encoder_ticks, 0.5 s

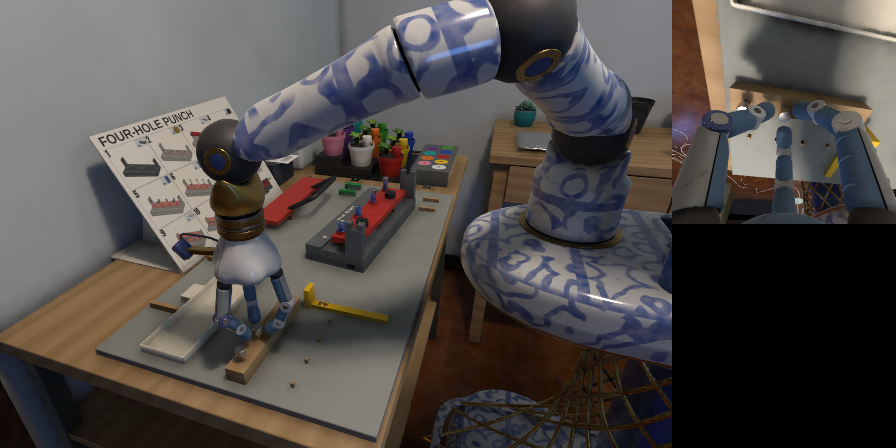R joints -69 59 -51 80 48 64 121, 485 349 63, -1 0 -100, -35 -94 1, 23, tips 0 -19 147, 16 10 146, -17 10 147. Torso joints 520. Base. Camera 209 743 453, 32 -83 -45, -94 -34 -3
1266,2718,1468,2957,2590,2780,3426,23,0,-19,147,16,10,146,-17,10,147,520,0,0,2048

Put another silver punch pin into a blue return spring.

1267,2722,1472,2961,2593,2772,3423,23,0,-20,146,16,10,146,-17,10,147,520,0,0,2048
